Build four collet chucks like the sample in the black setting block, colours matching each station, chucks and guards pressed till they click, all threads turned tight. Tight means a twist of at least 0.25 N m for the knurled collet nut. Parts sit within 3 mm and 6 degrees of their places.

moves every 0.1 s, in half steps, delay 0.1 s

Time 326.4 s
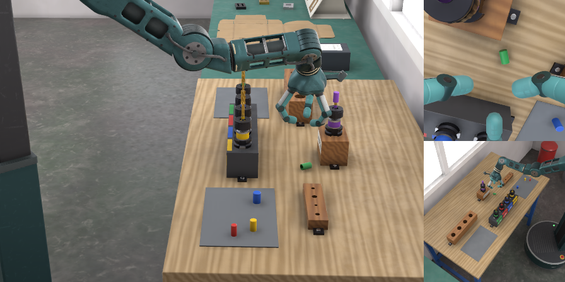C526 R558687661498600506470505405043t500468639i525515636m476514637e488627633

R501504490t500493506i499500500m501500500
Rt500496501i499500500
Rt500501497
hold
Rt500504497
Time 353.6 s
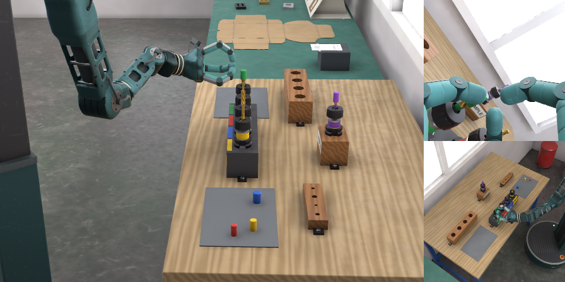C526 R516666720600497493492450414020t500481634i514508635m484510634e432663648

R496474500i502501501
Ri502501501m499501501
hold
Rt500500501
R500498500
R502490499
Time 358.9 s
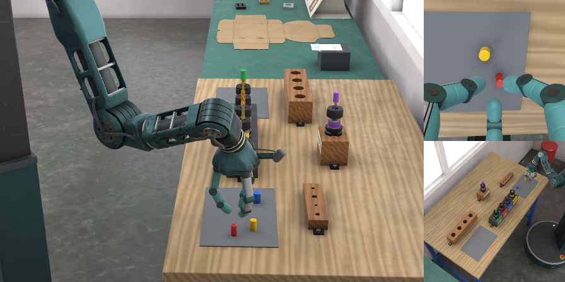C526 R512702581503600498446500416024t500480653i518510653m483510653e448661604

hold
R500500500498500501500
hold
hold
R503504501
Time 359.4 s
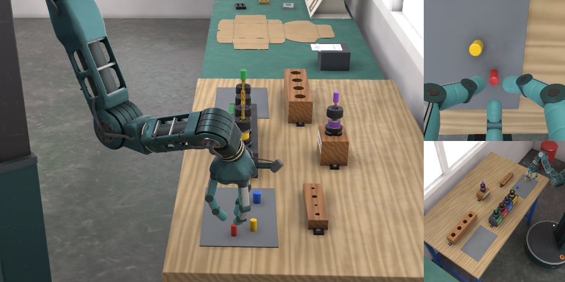C526 R510704580500600500445500417024t500480653i518510653m483510653e448661603

R504512500
R503522501
R501528502t500504500i497498500m503498500
R501526502t500506500i495497500m505497500
R500520500t500506500
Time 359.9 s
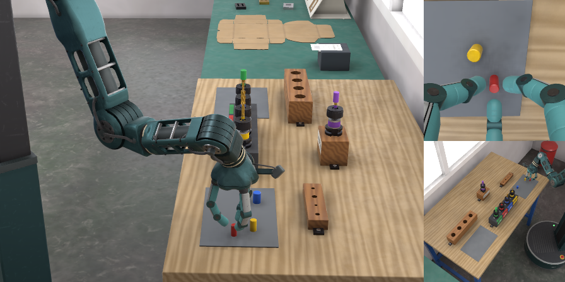C526 R510709580500600500445500417023t500481653i517510653m483510653e448661603

R500512500t500506500i495497500m505497500
Rt500506500i495497500m505497500
R500500500t500506500i495497500m505497500
Rt500507496i491495495m509495495
Rt500520487i475486481m525485481
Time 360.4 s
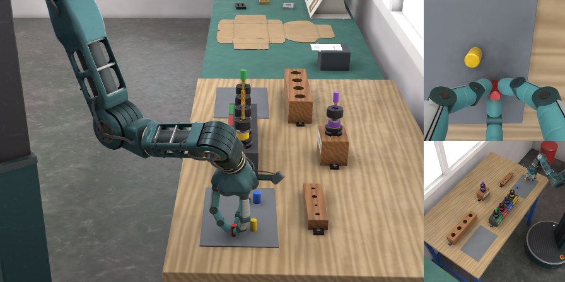C526 R511711580500600500445500417010t500488654i512507654m488507654e448661604

Rt500530477i463479465m537479464
Rt500533475i462478461m539478460
Rt500530478i464479466m536479465
R500496500t500524484i470483474m531482474
R501482502t500522485i471484476m529483476
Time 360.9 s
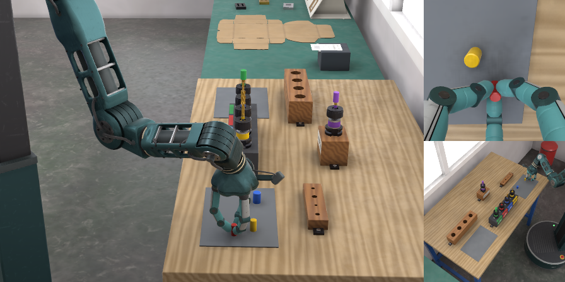C526 R511711580500600500445500417005t500490652i510506652m490506652e448661604

R505462509
R512444525t500523485
R520432544
R527434561
R532440574t500526483i468482472m532481471
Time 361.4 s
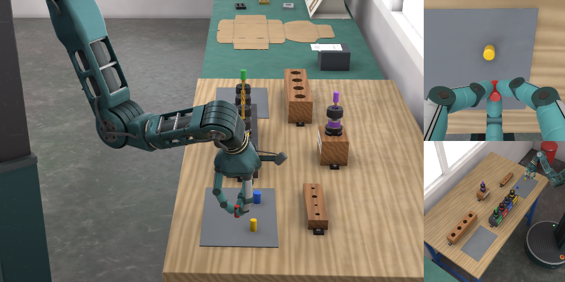C526 R513700585500600499445500417006t500490652i510506652m490506652e450661605

R536448583t500525483i469482473m532482472
R538456586t500524484i470483474m531482473
R539462588t500526483i468482472m532481471
R539464591
R535466593t500524485i470483476m530483475
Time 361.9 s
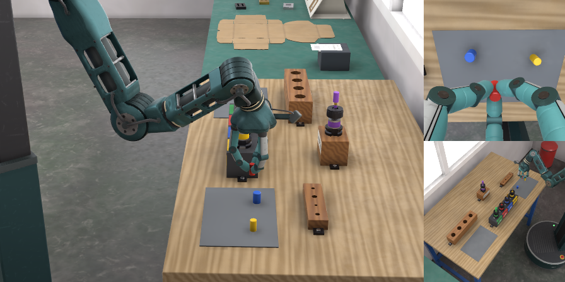C526 R522686607499600499445499416006t500490652i510506652m490506652e458659611

R532466595t500523486i471484477m529483476
R525466596
R518466595
R512466596
R507464599
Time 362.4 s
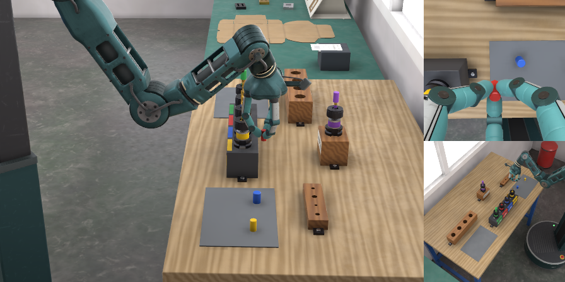C526 R530677633499600499445499416006t500489652i510506652m490506652e466656621

R500464598
R494466597
R491466599
R486466599
R482468596502500499500
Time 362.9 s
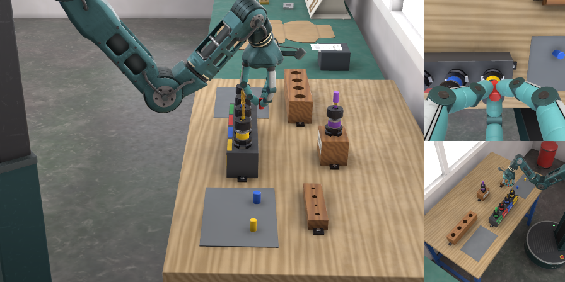C526 R529668660499600499445499416006t500489652i510506652m490506652e470652634

R480470596
R478472597
R476478598
R479492589
R481508577
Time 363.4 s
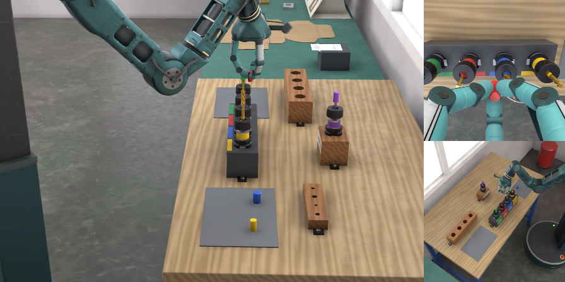C526 R524660687500600500445500416006t500489652i510506652m490506652e471647649

R488522548
R495528523
R498520508502498499500
hold
hold
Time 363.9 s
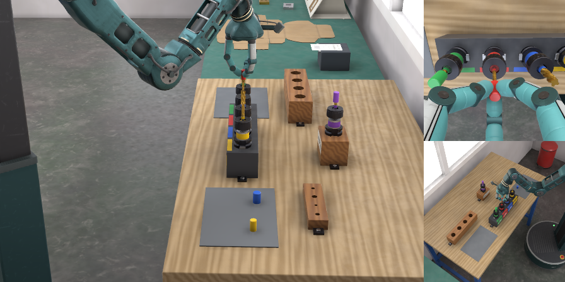C526 R520665699500600500445500416006t500490652i510506652m490506652e468647654

hold
hold
R500504500
R499508498
R499512498
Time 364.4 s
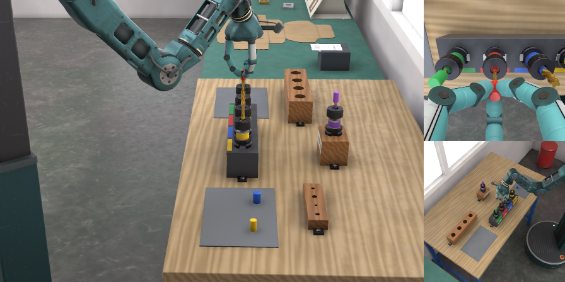C526 R520665699500600500446500416006t500490652i510506652m490506652e468647654

R500512500
R500512500
R500512500
R500512500
R500510500
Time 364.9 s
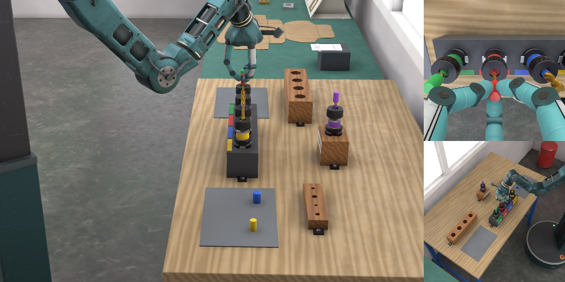C526 R520668699500600500446500416006t500490652i510506652m490506652e466648653

R500510500
R500510500
R498512501
R498512501
R499512498
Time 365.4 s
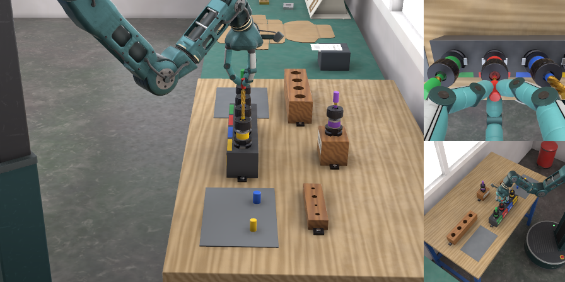C526 R520671699500600500446500416006t500490652i510506652m490506652e465650653

R499510498
R500512500t500524484i470482474m531482473
R500516500t500527481i467481469m534480468
R500520500498500501500t500530479i464479465m537479464
R500524500t500531478i463478463m538478462
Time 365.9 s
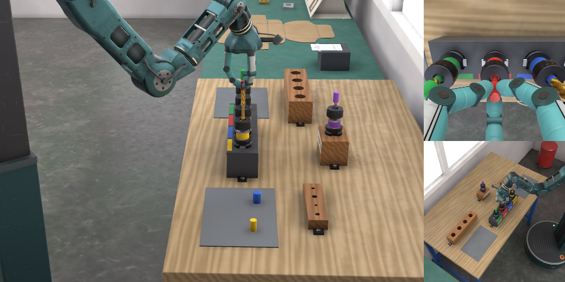C526 R520673699501600501446501416005t500490652i510506652m490506652e464650652

R500526500
R499526498t500531477
R499526498
hold
hold
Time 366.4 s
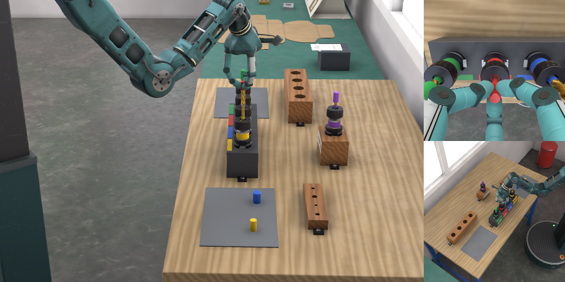C526 R520673699501600501446502416005t500490651i510506651m491505651e464650652

R500512500t500522486i473484479m527484479
R500502500t500505497i493496496m507496496
R500500500t500499500i500500501m499500500
Rt500499500i501500500
Rt500499500i501501500m499500500
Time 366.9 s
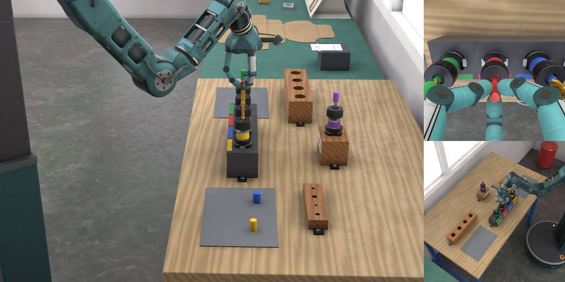C526 R520673699500600500446500416009t500488652i511507652m489507652e465650652

Rt500498499i501501499m499501499
Rt500495500i504502500m496503500
Rt500494500i505503500m495503500
Rt500495501
Ri502501500
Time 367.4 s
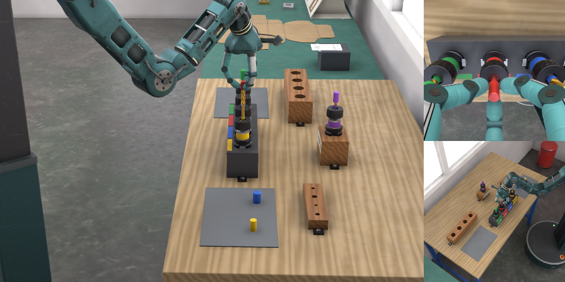C526 R520673699500600500446500416020t500482652i516509652m484509652e464650652

hold
hold
R500496500
R500478500
R504460498t500497500i503502500m497502500
R508452486t500496500
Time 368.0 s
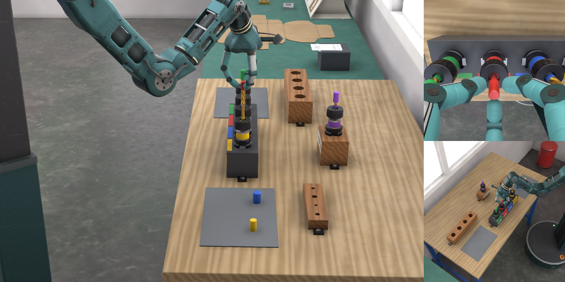C526 R520671698500600500446500416023t500481652i517510652m483510652e465650653

R517456468
R530478442
R542502422
R547522412
R546534410
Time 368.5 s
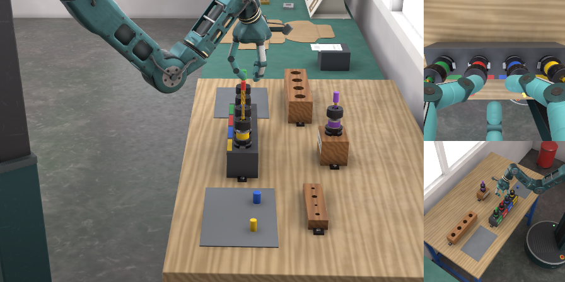C526 R527663687500600500446500416030t500477652i520511652m480511652e471647649

R541540409
R535542405
R524544402
R512546402
R498544401
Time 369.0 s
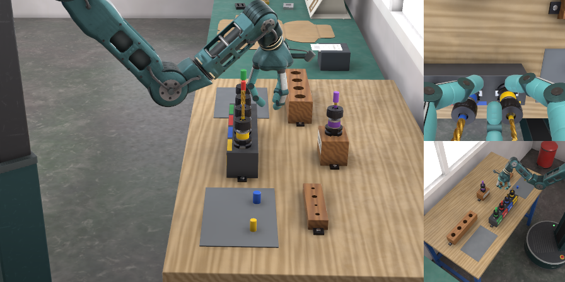C526 R537674662500600500446500416030t500477652i520512652m480512652e472650634

R487544402
R476544403498502501500
R468542405
R463546408
R462552411
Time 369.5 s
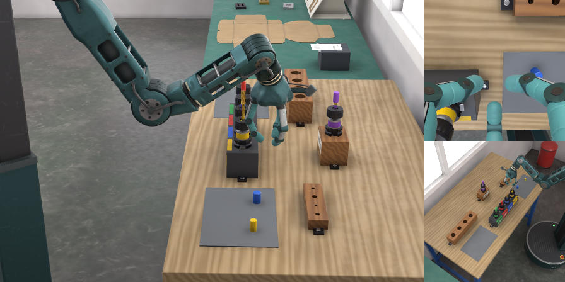C526 R533686635500600500445500416030t500477652i520512652m480512652e464657622

R466558423
R474562437
R483556461
R492546482
R499524494
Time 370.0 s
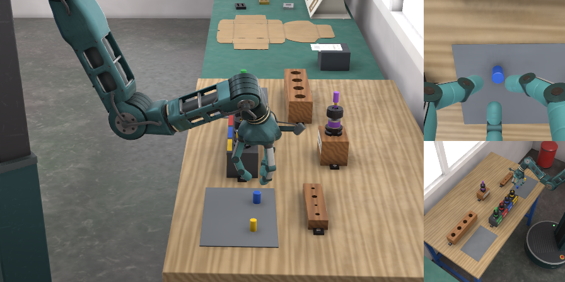C526 R525701616500600500445500417030t500477652i520512652m480512652e454661616

R499508498
hold
hold
R500518500
R498534501t500502500i498499500m502499500
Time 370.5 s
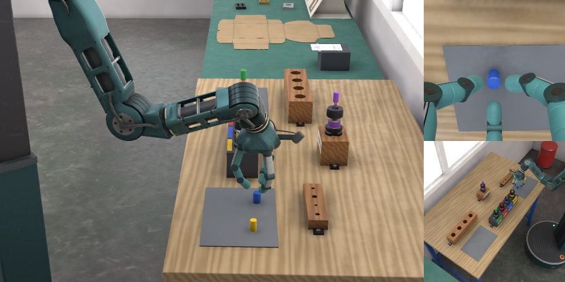C526 R525705615500600500445500417030t500477652i520512652m480512652e453661616

R498534501t500505500i496498500m504498500
R500522500
R500512500t500505500i496498500m504498500
Rt500505500i496498500m504498500
Rt500505500i496498500m504498500
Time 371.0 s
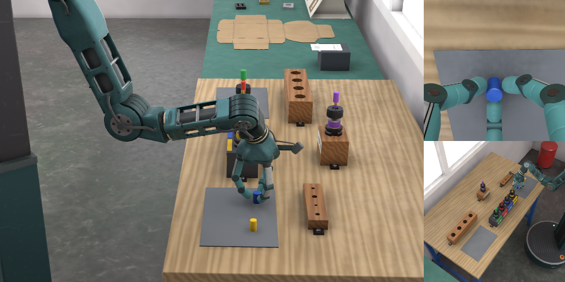C526 R525711615500600500445500417021t500482652i516509652m484509652e452662616

Rt500505500i496498500m504498500
Rt500506497i492496496m507496496
Rt500518489i477486484m523487484
Rt500529480i464479469m535480469
Rt500532477i462478464m538478465
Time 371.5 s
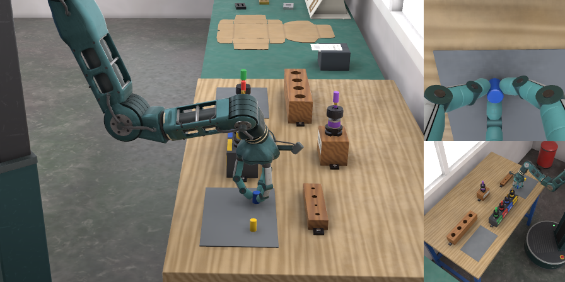C526 R525711615500600500445500417013t500486652i513508652m487508652e452662616

R501496502t500531478m537479466
R503480505
R508460514i463479465
R518442533
R528434555
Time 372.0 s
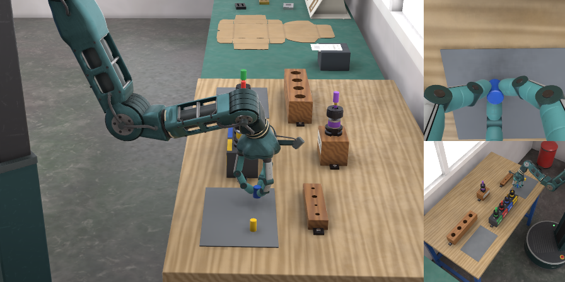C526 R526707617500600500445500417011t500487651i513507651m488507651e453662616

R537434571
R542438580
R537438584
R528438587
R515436590502500499500
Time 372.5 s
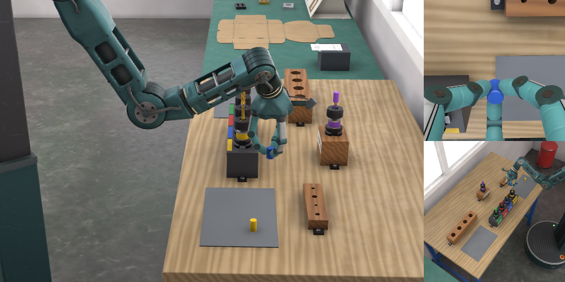C526 R535690636500600499445499417011t500487651i513507651m488507651e464656622

R504436589
R484436587
R468436584
R455440580
R447444577
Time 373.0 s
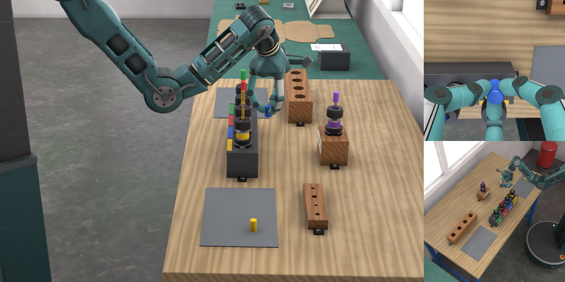C526 R533672660500600500445500417011t500487651i513507651m488507651e470652634

R447454570
R453466560
R467486543
R480504527
R491510512
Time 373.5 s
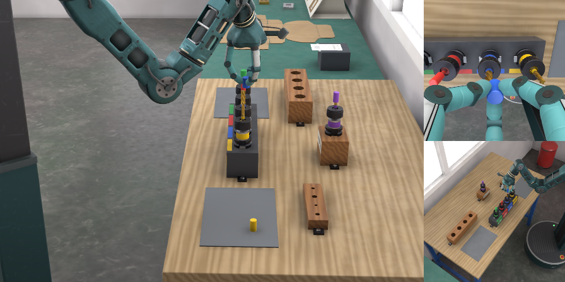C526 R521662677500600500445500416011t500487651i513507651m488507651e468651644

R497504504500502500500
R500500500
hold
hold
R500506500
R500510500
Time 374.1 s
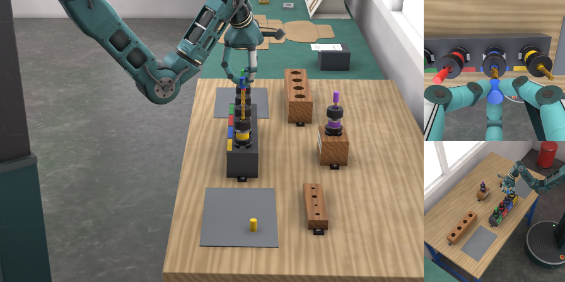C526 R519663679500600500444500417011t500487651i513507651m488507651e467651644

R500512500
R502510499
R500510500
R500512500
R500512500
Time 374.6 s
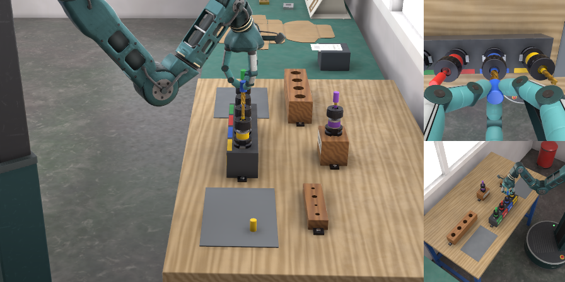C526 R520666679500600500444500417011t500487651i513507651m488507651e466653644

R500512500
R500512500
R500512500
R500510500
R500510500
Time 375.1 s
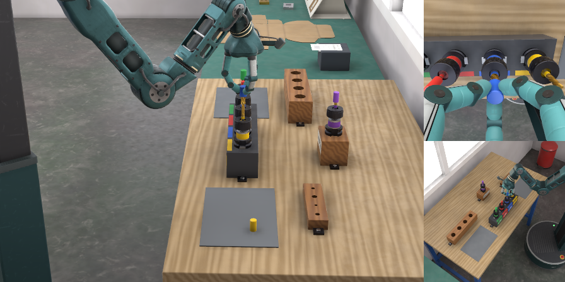C526 R520669679500600500444500417011t500487651i513507651m488507651e464654643

R500512500
R500512500
R500510500
R499514498
R500518500
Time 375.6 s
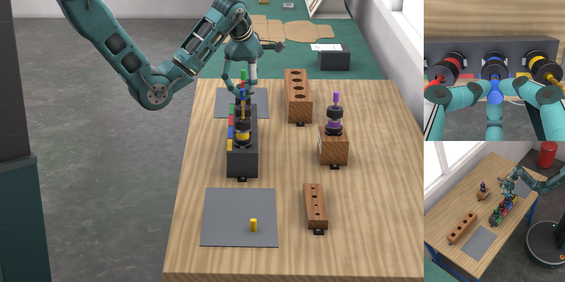C526 R520671679500600500444500417011t500487651i512507651m488507651e463655642

R500522500
R500526500
R500526500
hold
R504502503500500500500
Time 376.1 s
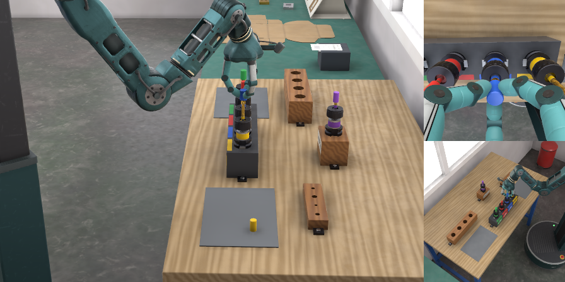C526 R520672679502600501444501417011t500487651i512507651m488507650e462655642

hold
hold
hold
hold
hold
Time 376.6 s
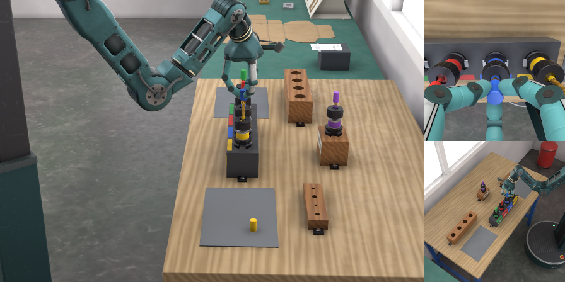C526 R520671679502600501444502417011t500487651i512507651m488507651e462655642

R503502501
hold
hold
hold
R503504501499500503500t500522486i472484479m528484479
R503506501497500504500t500507497i491495496m509495496
